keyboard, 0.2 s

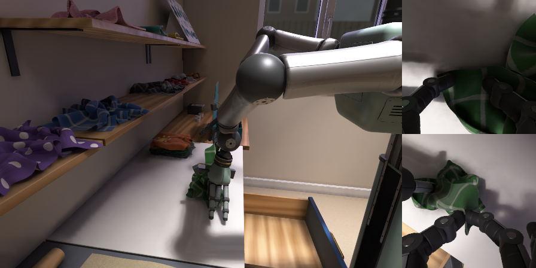R 67 329 874, -45 86 -23, -45 0 89, 0, tips 0 -13 142, 23 89 140, 0 1 146, -23 78 145. L 46 490 714, -22 98 -3, -17 0 99, 30, tips 0 25 145, 23 -102 130, 0 -23 146, -23 -102 129. Base. Camera 1268, 1 32 95, 100 -2 0

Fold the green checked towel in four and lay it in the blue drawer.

L> w2 x9 thumb 0 -3 0 middle 0 2 0
